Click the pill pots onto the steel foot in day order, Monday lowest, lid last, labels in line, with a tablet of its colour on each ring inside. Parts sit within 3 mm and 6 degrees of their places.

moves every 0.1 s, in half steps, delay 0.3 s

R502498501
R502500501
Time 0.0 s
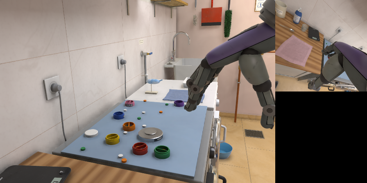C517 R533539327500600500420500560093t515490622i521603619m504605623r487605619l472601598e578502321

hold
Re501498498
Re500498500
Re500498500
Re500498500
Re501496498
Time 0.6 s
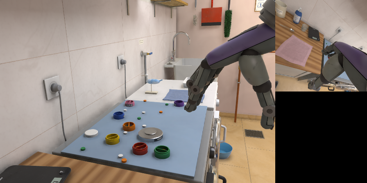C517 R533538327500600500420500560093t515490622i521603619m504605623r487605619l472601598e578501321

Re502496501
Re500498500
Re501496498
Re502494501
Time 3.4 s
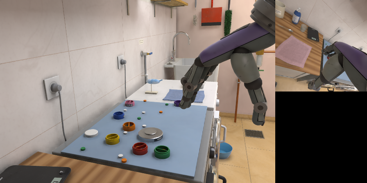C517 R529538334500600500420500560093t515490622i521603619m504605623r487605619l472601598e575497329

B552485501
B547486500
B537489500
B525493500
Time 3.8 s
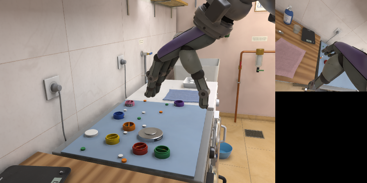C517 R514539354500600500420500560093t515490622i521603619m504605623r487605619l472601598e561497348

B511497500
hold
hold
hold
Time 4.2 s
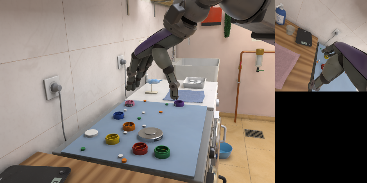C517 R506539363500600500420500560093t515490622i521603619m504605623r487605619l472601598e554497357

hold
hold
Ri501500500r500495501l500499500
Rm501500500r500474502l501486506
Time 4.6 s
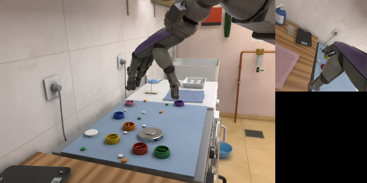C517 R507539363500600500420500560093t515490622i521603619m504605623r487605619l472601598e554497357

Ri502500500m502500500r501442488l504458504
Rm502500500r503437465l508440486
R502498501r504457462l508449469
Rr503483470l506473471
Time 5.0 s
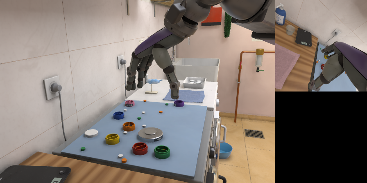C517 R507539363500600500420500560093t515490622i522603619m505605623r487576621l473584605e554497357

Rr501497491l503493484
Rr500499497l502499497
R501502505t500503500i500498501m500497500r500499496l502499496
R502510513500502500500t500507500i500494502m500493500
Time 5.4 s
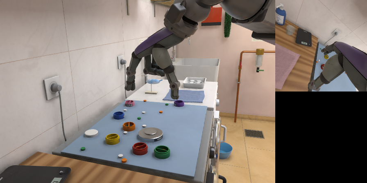C517 R507539363500600500420500560093t515490622i523603619m506605623r491532582l480533575e554497357

R501522526500504500500t500510500i500492503m500491500
R497538543500506500500t500511500i500490503m500489500
R494552560500508500500t500511500i500490502m500489500
R493564570500510500500t500509500i500496501m500495500r500500499l501500499
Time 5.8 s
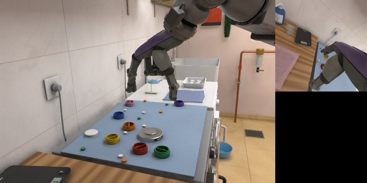C517 R507541365500600500421500561087t515497622i523598621m506599623r491531579l482532571e554499359

R493570577500512500500t500499500i501500500m501500500l501500500
R495572579500512500500t500499500i500499500m500498500
R495572579501512503500t500501500i500496501
R495570579501512503500t501521498i499488501m500488499r500499497l501500498
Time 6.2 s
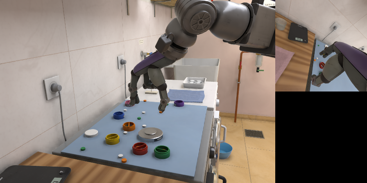C517 R505555379501600500426501567069t515507622i524591623m506590623r491532578l482532570e552510369

R495570579500512500500t500501500i500498500m500499500r500499500l500500501
R493570577500512500500t500507499i500496500m500496499r500500499l501500500
R493572577502512501500t499491500i501505499m500505500r500500501l500501501
R493570577502512501500m500503500
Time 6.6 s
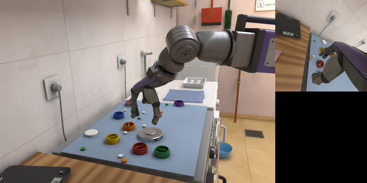C517 R503571396500600499432501573051t516516622i523583623m506583623r491531577l482532569e550523381

R493570577502512501500
R494570576502512501500i500501500
R495568574500512500500
R495560567500510500500
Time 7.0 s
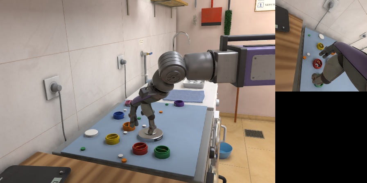C517 R501586413500600500438500579064t515508622i524587623m506587623r492531578l482533570e547535393

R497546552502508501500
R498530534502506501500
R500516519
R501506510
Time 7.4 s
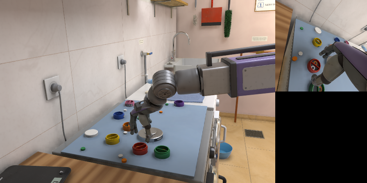C517 R500600427500600499444500583065t515508622i524587623m506587623r492531578l482533570e543546403

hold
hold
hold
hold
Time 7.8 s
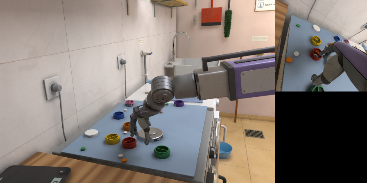C517 R500602429500600500445500584065t515508622i524587623m506587623r492531578l482533570e543548405

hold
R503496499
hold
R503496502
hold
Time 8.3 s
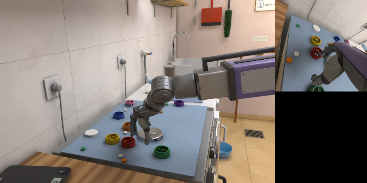C517 R500602429500600500445500584065t515508622i524587623m506587623r492531578l482533570e543548405

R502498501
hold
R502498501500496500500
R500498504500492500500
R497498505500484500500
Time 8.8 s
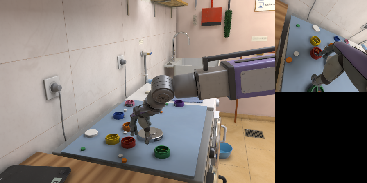C517 R500602429500600500445500584065t515508622i524587623m506587623r492531578l482533570e543548405

R496498507500476500500
R494496510500470500500
R491496511499466502500
R491498511499464502500
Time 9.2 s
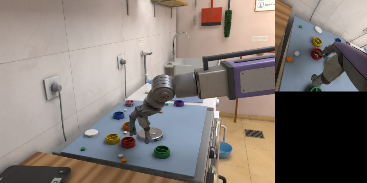C517 R499602430500600500436500577065t515508622i524587623m506587623r492531578l482533570e544548407

R493498512500462500500
R491498511500462500500
R491498511499462502500
R491498511499464502500
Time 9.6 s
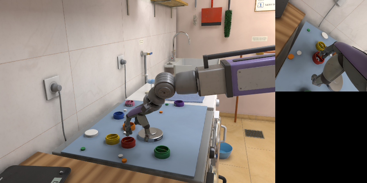C517 R497602432501600500418500557065t515508622i524587623m506587623r492531578l482533570e546548414

R492496514500464500500
R492496514500462500500
R493498512499462502500
R491500511499462502500
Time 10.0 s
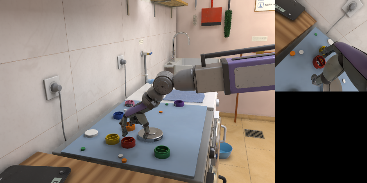C517 R494602435500600500406500533065t515508622i524587623m506587623r492531578l482533570e546548422

R491500511500462500500
R493500512500462500500
R493498512500464500500
R493498512500464500500
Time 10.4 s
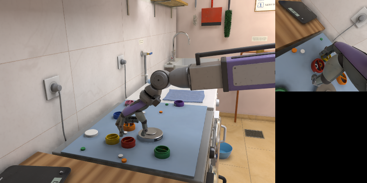C517 R492602437500600500400500505065t515508622i524587623m506587623r492531578l482533570e543548431

R491500511500462500500
R492500509500466500500
R494500510500472500500
R498500508500480500500
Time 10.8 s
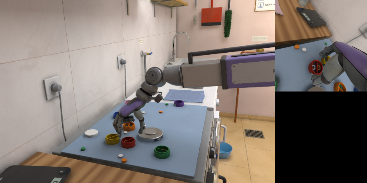C517 R490602439500600500403500477065t515508622i524587623m506587623r492531578l482533570e539548439

R500500504500486500500
R501498503
hold
hold
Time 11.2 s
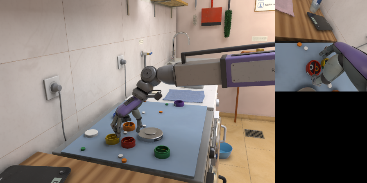C517 R488602440500600501408500461065t515508622i524587623m506587623r492531578l482533570e535549444

hold
R503504502497500501500
R502512504
R501518505
R502522504
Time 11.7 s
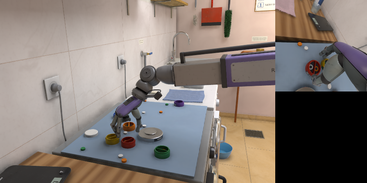C517 R488603441500600500408500461065t515508622i524587623m506587623r492531578l482533570e535549445

R503522502
R502522501
R502520501
R502516501
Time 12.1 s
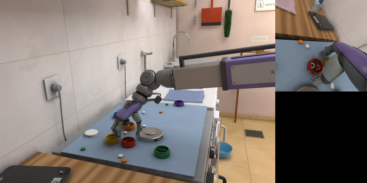C517 R488608441500600499408500461065t515508622i524587623m506587623r492531578l482533570e535553445

R503510499
R503506499
hold
hold
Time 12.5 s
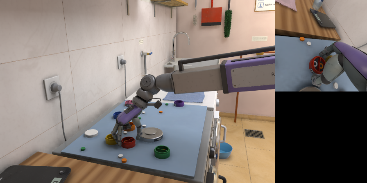C517 R488612441500600499408500461065t515508622i524587623m506587623r492531578l482533570e535557445

hold
Rt500502500i500494500m500496500
Rt500504500i500493500m500495500
Ri500493500m500495500
Rt500503500i500493500m500495500
Rt500503500i500494500m500495500
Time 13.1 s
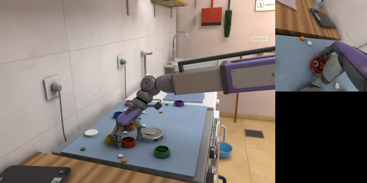C517 R488612441500600499408500461061t515509622i524584623m506585623r492531578l482533570e535557445

Rt501500500i500499500m500495500
Rt500498500m500495500
Rt501508499i499496500m500497499r500500499l501499500
Rt501519497i499491499m500494498r500499496l501499497
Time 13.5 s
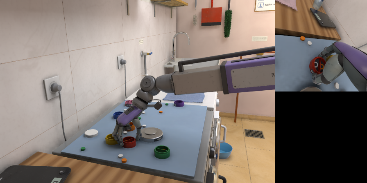C517 R488612441500600499408500461053t515511622i524578623m506580623r492531578l482533570e535557445

Rt501526495i499488499m500491498l502499496
R502496501t501523496m500489498r500499496
R502490501t501523495i499486498m500487497r500499496l502500496
R503482502500502500500t501522495r500499496l501499496
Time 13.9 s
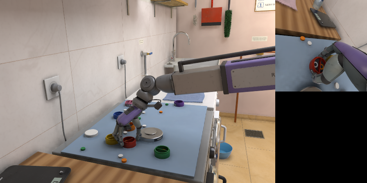C517 R488612441500600499408500461050t515514622i524578623m506579623r492531576l482532568e535557445

R507474504500506500500t501523495r500499496l501499496
R510470506500514500500r500499496l501499496
R514470508499524502500i498487499r500499496l501500496
R517476510499530502500r500499496
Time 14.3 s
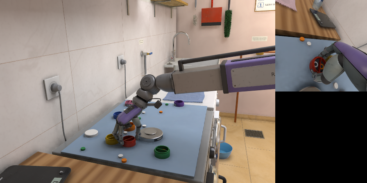C517 R488610442500600499408500462049t515514622i525577623m507579623r492529572l483531563e535554445

R519482511502534501500r500499496l500500498
R521486512502536501500
R522488513500536500500
R522490513500536500500r500501498l500501499
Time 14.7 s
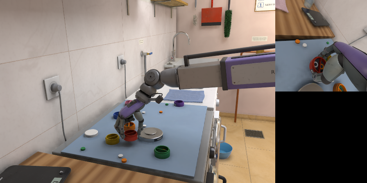C517 R491605443500600499402499480049t515514622i524577623m507578623r492528568l484530559e541550442

R521490512500536500500
R521490512500536500500
R521490512500536500500r500501497
R521492512502536501500
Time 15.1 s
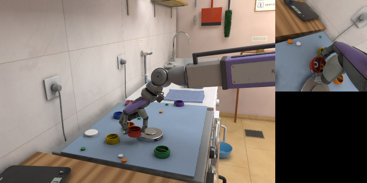C517 R495603446499600499400499507049t515514622i524577623m507578623r492528566l483531557e547549438

R521496512502536501500
R522498513500538500500
R522500513500538500500
R522500513501536498500
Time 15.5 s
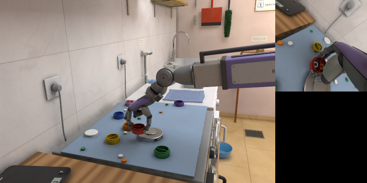C517 R499601449499600500406499533049t515514622i524577623m507578623r492529564l483531556e551548433

R521502512501536498500
R521502512500536500500
R521504512500536500500
R521504515500538500500
